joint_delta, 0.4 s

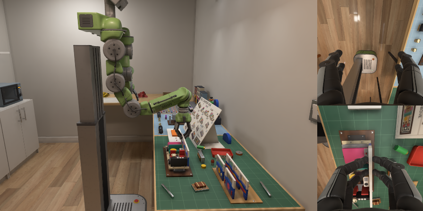R joints -8 -1 18 92 126 140 134, 461 -141 924, 1 0 -100, 100 1 1, 7, tips 18 -10 145, 18 12 146, -18 12 146, -18 -11 146. L joints 92 -22 57 81 70 -159 158, 68 549 1005, 0 -1 -100, 100 1 0, 126, tips 18 74 147, 18 -74 147, -18 -74 147, -18 74 147. Torso joints 840. Base. Camera 282 -1342 1407, 3 97 -24, 100 -3 0

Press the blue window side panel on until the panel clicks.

R500500499500501499501506t500496501i500503500m500503500r500496500 L500500501500500500500500 B500500500
